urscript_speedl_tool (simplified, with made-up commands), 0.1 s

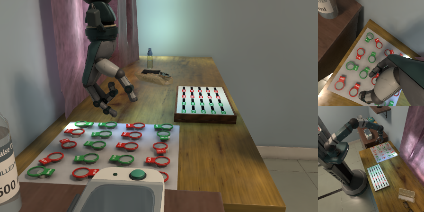R -77 201 589, 62 76 -17, -73 65 23, 27, tips 15 18 125, 15 76 125, 6 44 74. Base. Camera 354, 0 33 94, 100 0 0

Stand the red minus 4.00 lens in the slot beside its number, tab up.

speedl(in_tool([0.045, 0.182, -0.008, -0.72, 0.49, 0.09]), a=5)
rq_move(205)
set_thumb([0.000, 0.000, 0.000])
set_index([0.000, 0.000, 0.000])
set_middle([0.000, 0.000, 0.000])
set_base([0.000, 0.000, 0.00])
